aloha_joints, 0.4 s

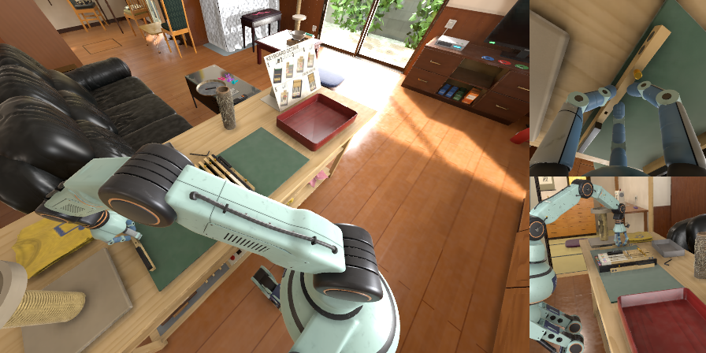R joints -35 50 64 -7 57 126, 503 369 33, 1 1 -100, 3 -100 0, 20, tips 0 -11 147, 18 12 147, -17 12 147. Torso joints 195. Base. Camera 28 159 673, 41 -40 -82, -70 -71 0
[-0.607, 0.878, 1.113, -0.126, 0.992, 2.207, 0.14, 0.000, -0.011, 0.147, 0.018, 0.012, 0.147, -0.017, 0.012, 0.147, 0.195, 0.000, 0.000, 0.000]

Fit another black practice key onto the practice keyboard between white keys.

[-0.604, 0.767, 1.130, -0.119, 1.085, 2.190, 0.03, 0.000, 0.005, 0.139, 0.012, 0.002, 0.143, -0.013, 0.002, 0.143, 0.195, 0.000, 0.000, 0.000]
